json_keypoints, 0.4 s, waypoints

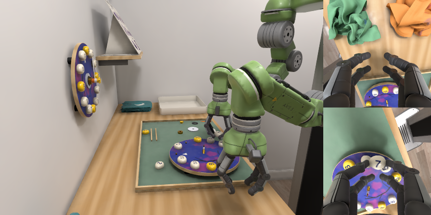R 365 -46 84, 0 -1 -100, -89 46 -1, 34, tips 19 -23 147, 18 26 147, -18 13 144, -18 -13 144. L 431 339 123, 0 0 -100, 98 -18 0, 29, tips 19 23 147, 18 -23 146, -18 -23 146, -18 22 146. Base. Camera 643 784 463, -5 -96 -29, -100 6 -2
{"right": {"points": [365.0, -44.6, 203.9, 389.3, -58.1, 84.1, 341.5, -33.3, 83.7], "thumb": [18.8, -23.5, 146.8], "index": [18.4, 26.3, 146.8], "middle": [-18.4, 12.9, 144.4], "ring": [-18.4, -13.4, 143.7]}, "left": {"points": [431.2, 339.1, 242.9, 455.4, 334.4, 122.9, 406.8, 343.1, 122.9], "thumb": [18.6, 22.8, 146.6], "index": [18.4, -22.6, 146.4], "middle": [-18.4, -22.8, 146.5], "ring": [-18.4, 22.3, 146.4]}, "base": [0.0, 0.0, 0.000]}

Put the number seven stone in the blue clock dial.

{"right": {"points": [349.5, 4.2, 209.4, 368.1, 10.4, 89.4, 330.8, -1.1, 89.4], "thumb": [18.8, -15.3, 144.6], "index": [18.4, 13.6, 143.8], "middle": [-18.4, 12.8, 143.9], "ring": [-18.4, -13.2, 143.6]}, "left": {"points": [431.2, 338.8, 242.8, 455.3, 334.2, 122.8, 406.9, 342.9, 122.8], "thumb": [18.6, 22.2, 146.5], "index": [18.4, -22.9, 146.5], "middle": [-18.4, -23.2, 146.6], "ring": [-18.4, 22.2, 146.3]}, "base": [-0.1, 0.0, 0.000]}
